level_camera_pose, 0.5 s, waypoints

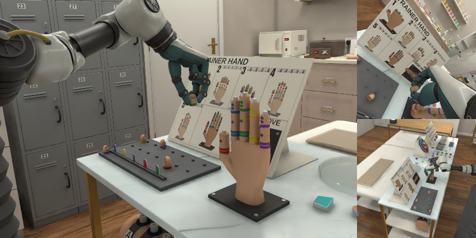R 24 139 757, 12 99 -11, 81 -4 58, 10, tips 15 35 124, 24 59 125, 6 60 125, -10 43 56, -22 42 51. Base. Camera 331, -1 24 97, 100 5 0
R506535439512599489581496558010t500500500i500500500m500500500r500500500l500500500 B500500500

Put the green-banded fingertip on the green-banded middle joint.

R517525423504599485599495491000t502515495i498493497m500494497l501499501
